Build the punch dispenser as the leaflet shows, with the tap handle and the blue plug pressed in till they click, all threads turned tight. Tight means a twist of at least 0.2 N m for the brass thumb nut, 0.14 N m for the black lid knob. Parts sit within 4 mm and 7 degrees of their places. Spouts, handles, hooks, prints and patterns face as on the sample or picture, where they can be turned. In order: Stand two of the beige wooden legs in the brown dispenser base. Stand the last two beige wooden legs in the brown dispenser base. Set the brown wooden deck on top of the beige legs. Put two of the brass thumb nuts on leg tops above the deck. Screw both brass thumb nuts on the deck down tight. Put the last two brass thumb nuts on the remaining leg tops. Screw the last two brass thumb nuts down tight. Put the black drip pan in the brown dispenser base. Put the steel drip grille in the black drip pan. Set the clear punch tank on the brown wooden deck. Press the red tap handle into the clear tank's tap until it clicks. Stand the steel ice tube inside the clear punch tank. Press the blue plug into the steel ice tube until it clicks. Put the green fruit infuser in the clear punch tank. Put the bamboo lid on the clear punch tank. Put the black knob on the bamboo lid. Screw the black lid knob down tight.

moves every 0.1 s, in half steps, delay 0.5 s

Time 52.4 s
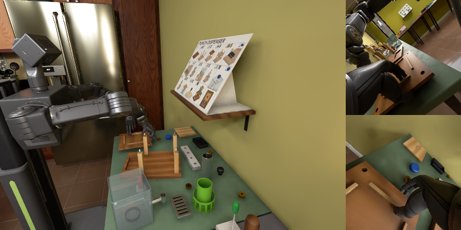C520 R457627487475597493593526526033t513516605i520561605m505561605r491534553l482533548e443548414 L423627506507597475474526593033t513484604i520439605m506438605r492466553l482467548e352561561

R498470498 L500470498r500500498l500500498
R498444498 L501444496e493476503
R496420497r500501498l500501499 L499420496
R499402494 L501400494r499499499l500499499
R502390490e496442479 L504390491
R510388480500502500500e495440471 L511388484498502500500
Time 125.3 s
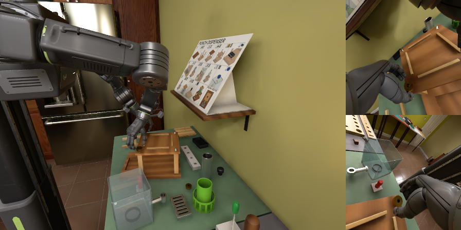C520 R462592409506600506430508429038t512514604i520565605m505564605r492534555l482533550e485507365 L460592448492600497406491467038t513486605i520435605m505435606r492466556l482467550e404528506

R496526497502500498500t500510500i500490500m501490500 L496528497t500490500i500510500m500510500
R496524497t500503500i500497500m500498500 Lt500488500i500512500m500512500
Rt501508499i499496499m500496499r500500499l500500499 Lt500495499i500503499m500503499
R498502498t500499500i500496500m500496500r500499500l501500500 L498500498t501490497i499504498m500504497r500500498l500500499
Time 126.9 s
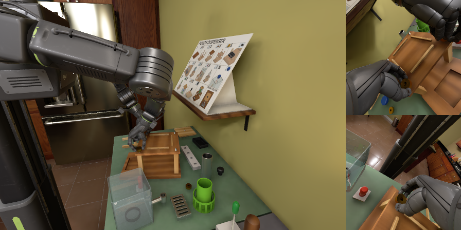C520 R461596409510600500401510506019t512523604i520554605m505555605r492533552l483533547e487510351 L460596448491600503404490525019t512476604i520444605m505445605r492466551l482467546e402521510

R496498499502592502500 L498500500500558500500e557448490
R496498499502590502500 L498500500500558500500e552462485
R498498500502588500500t503518494r500501499l500501499 L498500500502562500500e539476487
R500500500502588500500 L498498498500566498500r499499499l500499499e527498487
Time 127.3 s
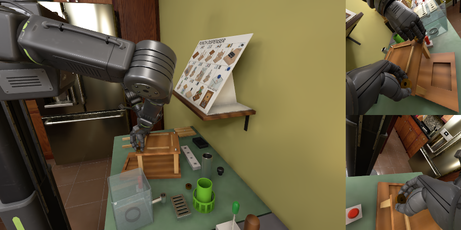C520 R462596409508599494427510567019t512523604i521554605m505555605r492533550l482533545e489507340 L460596448493600506426491567019t513476604i520444605m505445605r492466549l482467544e407511512

R502500498500592498500 L498498498500570500500
R504500499500600498500 L496498497498580500500
R504500499500608498500i498492497r499501499 L496498497498592500500
R503500496500618498500e442582503 L496498497498608500500
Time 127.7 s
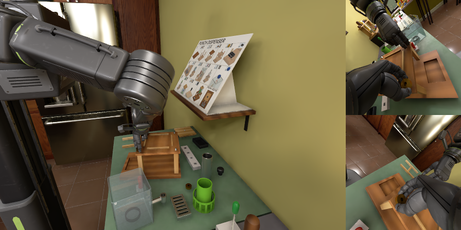C520 R461596409502600491470509595019t512523604i521554605m505555605r492534548l482534543e487511330 L460596449495600508454491588019t513476604i520444605m505445605r492465548l482466543e416503511

R503500496500620498500 L496498497500620500500
R501498496500590498500 L496500497500626502500e567514450
L496500499500630502500
L498498500500632502500e577494437
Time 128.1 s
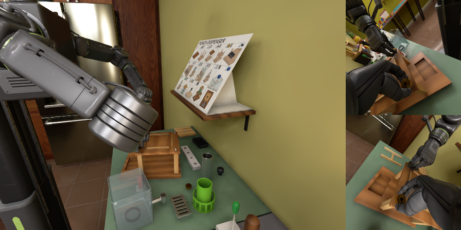C520 R461596409497600492522509597019t512523604i521554605m505555605r492535548l482535543e478526321 L460596449499600510494490599019t513476604i520444605m505445605r491465547l482465542e419504509

L498498500500626500500
L498498500500590500500e551486455
hold
hold
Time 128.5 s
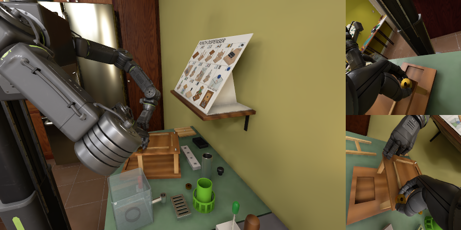C520 R462596409493600495572508568019t512523604i520554605m505555605r491536547l482535542e469539322 L460596449505600507557491581019t513476604i520444605m505445605r491465547l482465542e427507503

L498500502502506498500
hold
hold
L498498500500500500500
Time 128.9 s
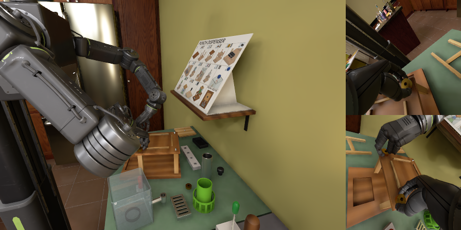C520 R462596409494600495576508565019t513524604i520554605m505555605r491536547l482535542e467540323 L460596448508600502595492532019t513476604i520444605m506445605r491465547l482465542e437506494

hold
hold
Rt501509498i499495499m500496499 L498498498t500492498i499505499m500503499
R498498498t500501500i500500501m500499500 Lt501500500i500501500m500501500
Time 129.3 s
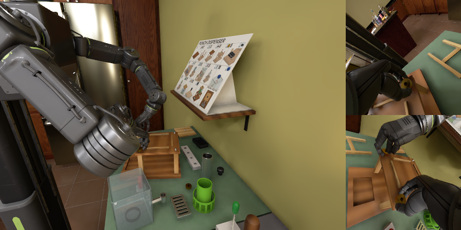C520 R462596409494600495575508565019t513524604i520554605m505555605r491536547l482535542e467540323 L460596449508600503596491527019t513476604i520444605m506445605r491465547l482465542e439505493

Rt500499500i500501500m500501500 Lt500501500i500499500m500499500
R498498498502498500500t500499500i500501500m500502500 L498496498500498500500t500501500i500498500m500498500
R501486496502486500500t500498499i500502499m500502499 L496486499500486500500t500501500i500497500m500497500
R501476496500468500500t500498500i500503500m500503500 L496474499500468500500t500502500i500497500m500497500
R500476498500434500500t500492500i500508500m500507500r500500502l500499503e542442482 L496476499500436500500t499508500i500494500m500493500r500500502l500501503
R498486500500402500500t500493500r500499503e556422484 L498486500500404500500t499507500r500501503
R498494500500380500500t500495500r500498506l501498505e566404496 L498496500500382500500m500495500r501502504l501502505
R496496499500370500500l500499502 L500498500500372500500r500501505l500501502
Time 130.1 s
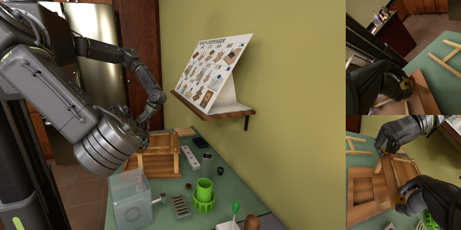C520 R462595409494600495575508566023t512521604i520556605m505557605r491536547l482535542e468540323 L460595449508600502596492528023t514479604i520442605m506444605r491465547l482465542e439505493

R496496499500366500500r500500503 L500498500500370500500l501502503e436488549
R496496499502368502500r500500503l500500501 L500498500500372500500r500500503
R502496498502376500500r500500502e561368605 L500498500498380498500l501501502
R510496500502384498500e533424584 L498498500498390498500r500500502e449492531
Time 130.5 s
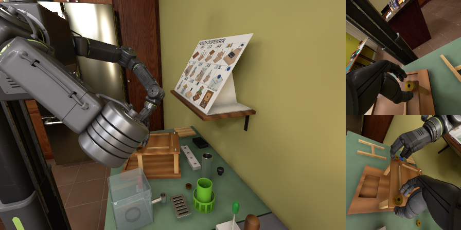C520 R462593408496600493543508590036t512515604i520564605m505564605r491535549l482534545e473533320 L460592448507600506578491562036t513485604i520436606m506437605r491465549l481466545e434504498

R508496500502384498500r500500501l501500501e511482559 L498498498498396498500e444508526
R500496500500376500500l500500501e498520553 L497498495498398500500l500499501
R494496497502370502500l500500501 L497496493498400500500
R494496497501366504500l500500501e494522576 L499496496498402498500
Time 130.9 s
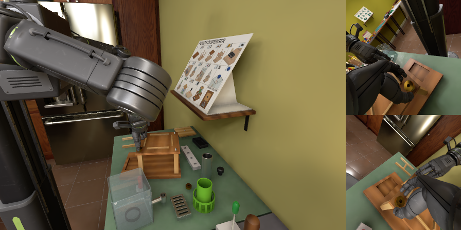C520 R460593408502600491468509594038t512514604i520565605m505565605r491534554l482533547e485514326 L460592449501599510516490598038t513486604i520436605m506436605r492466554l482468548e424503507

R494496497500366502500 L500498498498398498500
R496496499500364502500l501500501 L504498503501388496500
R498498498500364500500e487490599 L504498503501378496500
R501498496498366500500e485480601 L504498503501370496500
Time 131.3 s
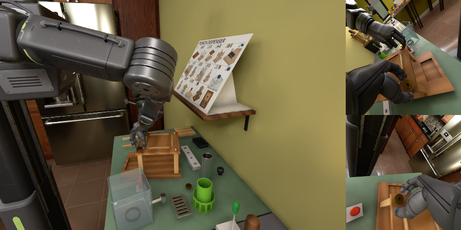C520 R462593408509599495416510553038t512514604i520565605m505565605r491534555l482533548e489506338 L459593449495599509457489590038t513486604i520436605m506436605r492466555l482468549e415503511

R501498496498392498500 L502498500501372496500e498570467
R501500496498434498500 L500498500501378496500
L500498498503406496500e523550466
L498498498502442498500
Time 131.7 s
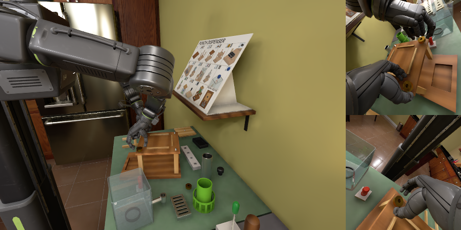C520 R462592408508600503403509479038t512514604i520565605m505565605r491534555l482533549e488509350 L459592449490599505414489550038t513486604i520436605m506436605r491466556l482467550e404512513

hold
hold
hold
L498500498
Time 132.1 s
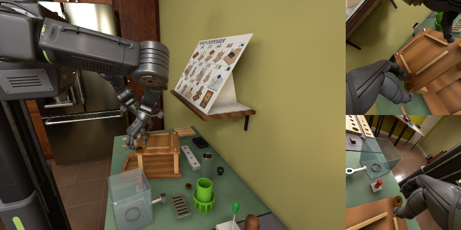C520 R462592408506600507429509431038t512514604i520565605m505565605r491534555l482533550e486506363 L460592449491600498402491482038t513486604i520436605m506436605r491466556l482467550e401524508

R498502498t500503500i500497500m500497500 L498504498t500497500i500504500m500503500
R498516498t500509500i500491500m500491500 L499516496t500491500i500509500m500509500
R496526499t500511500i500488500m500488500 L497528495t500488500i500511500m500512500
R496522499t500502500i500499500m500499500 Li500506500m500505500
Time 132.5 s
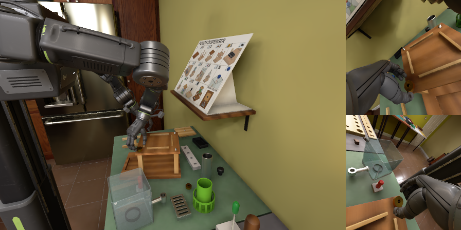C520 R462592408506600506430509429038t512514604i520565605m505565605r491534555l482533550e486506364 L460592449492600497407491465038t513486604i520436605m506436605r491466556l482467550e403528506

R496510499t501507499i499497499m500497499r500500499l500500499 Lt500497500i500505500
Rt501514496i499495498m500495497r500500497l500500498 L498502500500502500500t501497499i499503499m500502499
R496500497500510500500t502519495i499491498m500491497 L498500498500506500500t501490497i499507498m499506498r500500498l500500498
R498498498500548500500l501500498 L498500498500524500500t502482494i498510496m499509496l501500498
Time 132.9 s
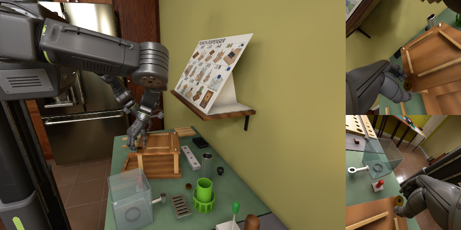C520 R462594408506600506430509429028t512519604i520560605m505560605r491534555l482533550e485507365 L460594449492600497407491465028t513481604i520441606m506441605r491466556l482467550e403528505

R496498499500588500500t501517495i499492498m500491497r500500498l501501498e512508445 L498500498500546500500t502485495i499509497m500507497r500500497
R498498500500616500500t501511497i499495499m500493498r500500498 L499500496500576500500t501489497i499507498m500504499l501499498
R498498500500628500500r500500498l500500498e516502416 L499498496500600500500r500500498
R498500500502632500500t502513496i499494498r500500498l500500498 L499498496500608500500t500488497i499508498r500500498l500500498
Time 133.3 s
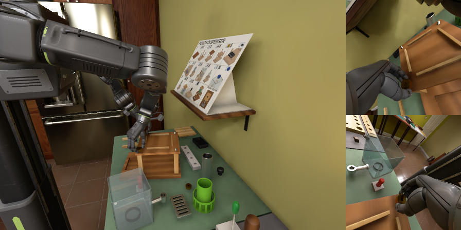C520 R461596409506600506430509429020t513524604i520556605m505556605r491534554l482533548e485509365 L460596449492600497407491465021t513478604i520445606m506444605r491466556l482467550e403529505

R500500500502632500500t502515496i499493498m499491497r500500498e512492415 L498498498500606500500t500486496i499509498m500505498r500500498l500500498e518436524
R500500500502626500500t503517495i499492498m499490497r500500498l500500498 L498498498500594500500t501484495i499510497m500506498r500500498
R500498500502618500500r500501498l500501498e509474443 L498498498498584500500t501483495r500500498l500500498
R500498500502608500500e505480450 L498500498498574500500i498510497r500500498
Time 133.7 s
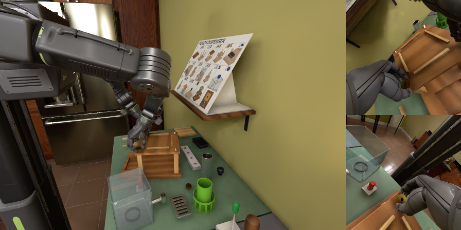C520 R461596409509600502405509470019t512524604i520555605m505557605r492534551l483534546e486510358 L460596449491600500401491494020t513477604i520445605m505446604r492466553l483467547e402526507

R498500500502600500500e498502447 L498500498498568500500r500499498l500499498
R498500500502594502500e488528437 L498498500500562500500
R496500499504592503500t502517494r500501499 L500498500502558500500e559450489
R498498500502590500500 L500500500502560500500e552464485
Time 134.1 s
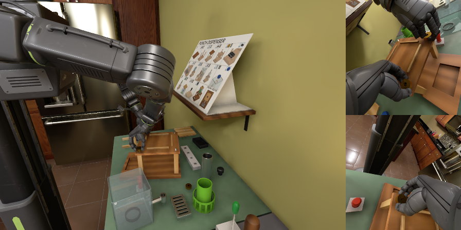C520 R461596409509599496410510543019t512524604i520554605m505556605r492534549l482534544e488509344 L460596449492600505414490551019t513477604i520445605m505446605r492466550l482466545e403516511

R498498500502588498500 L500500498502564500500r500499499l500499500e537484487
R500500500502588498500 L498498498500566500500
R502500498500592498500 L496498497498570500500
R502500498500600498500 L496498497498580502500
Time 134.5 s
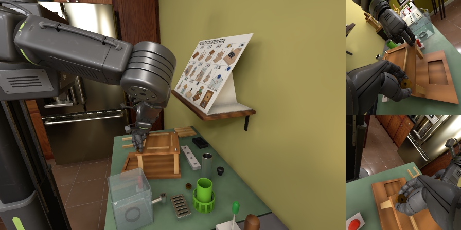C520 R461596409505600492448510585018t513524604i520554605m505556605r492535548l482535543e488508335 L459596448495600507440491580019t513477604i520445605m505446605r492465548l482466543e411507512

R502500498500608498500 L497498495498594502500
R502500498500618498500e442580505 L496500497498608502500
R503500496500616498500 L496500497498620500500
R503498496500586498500 L496500497500628500500e567512450
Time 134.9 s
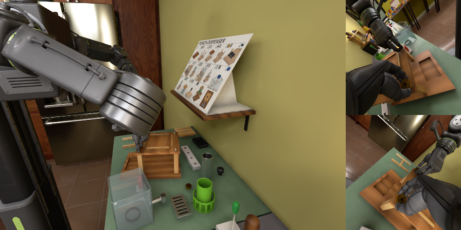C520 R461596409500600491495509600018t513524604i520554605m505556605r492535547l482535543e482520324 L460596449498600510472490596019t513477604i520445605m505446605r492465548l482465543e418503510

L498498498500632500500
L498498500500632500500e577494437
R498500498 L500500500500622500500
L500500500502586500500
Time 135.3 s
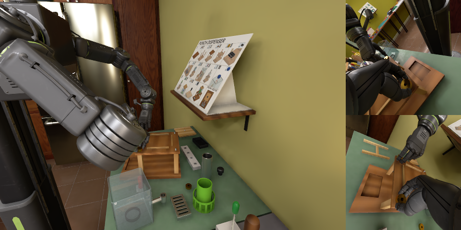C520 R461596409494600493554509584018t513524604i520554605m505556605r492535547l482535543e472534320 L460596449502600509526491596019t513477604i520445605m505446605r492464547l482465543e422506507

L500498500502546500500
L498498500
hold
hold
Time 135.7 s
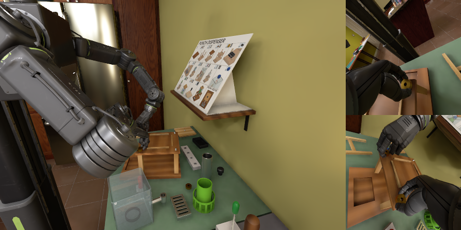C520 R462596409493600495575509565018t513524604i520554605m505556605r492535547l482535543e467541323 L460596449507600504585491553019t513477604i520445605m505446605r492464547l482465543e433507498

hold
hold
hold
L496498501
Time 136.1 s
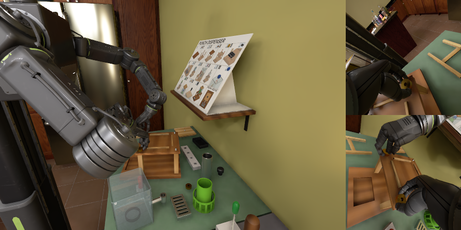C520 R462596409493600495575508565018t513524604i520554605m505556605r492535547l482535543e467541323 L460596449508600502596492527019t513477604i520445605m505446605r492464547l482465543e438507493

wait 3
Rt501512496i499495498m500494497 Lt500488497i499507498m500504499
Rt500503499i500498499m500498499 Lt500496499i500502499m500501499
Rt500499500i500501500m500501500 Lt500501500i500499500m500499500
R498496498500498500500t500499500i500501500m500501500 L498498500500498500500t500501500i500499500m500499500
R500486498500486500500t500498500i500502500m500502500 L498486500500486500500t500502500i500498500m500498500e499486506
R502474500500468500500t500498500i500503500m500502500 L498474500500468500500t500502500i500498500m500497500e488480518
R500476500500434500500t500494500i500507500m500506500r500500501l500500501e542442482 L498476498500436500500t500506500i500493500m500493500r500500501l500500501
R498486502500402500500t500493500i500507500m500506500r500500503l500499503e556422482 L500486498500404500500t500506500i500493500m500492500l500502502
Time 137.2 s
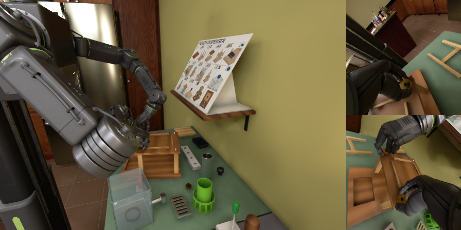C520 R462596409493600495575509565020t513523604i521555605m505556605r492535547l482535543e467541323 L460596449508600503596491527020t512478604i520444605m505445605r492464547l482465543e438506493

R496494499500380500500r500499503l501498503e565406492 L500494498500382500500r500501505l501502505
R496496499500370502500i499503500r500499506l500499504 L500498500500374500500r500501503l500501503
R496496499502366502500r500499504 L500498500500370500500l500500502
R498496500502368502500r500499504l500500502 L500498500500370498500r500500502l500500501e436488545
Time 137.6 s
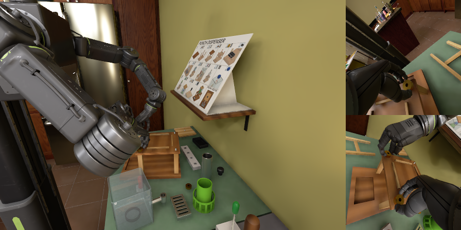C520 R462594409494600494568509573025t513521604i521558605m505559605r492535547l482535543e468539322 L460593449508600504592491537025t512480604i520442605m505443605r492464547l482465543e438505494

R502496498502372500500r500500502l500500501 L500498500498376498500
R506496499502378500500l500500501 L500496498498384498500l500500501e449486531
R506496499502376500500r500500501l500500501 L498496498496392497500r500500502l500500501e444508526
R500496500502372502500l501500502 L497496495498396498500l500500501
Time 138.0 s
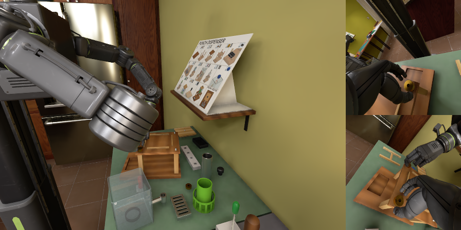C520 R461593409500600490506510599037t513515604i520564605m505564605r492534552l482533547e478526321 L460593449504600509551491586037t512485604i520436605m505435605r492465551l482466547e429504502

R496494499501366504500 L497498493498398498500l500500501
R494494499502364502500 L499498494498400498500r500500501
R496496497502364502500e490514586 L502498498498394498500r500501501l501501501
R496498497500366502500 L504498503501386496500l501501501
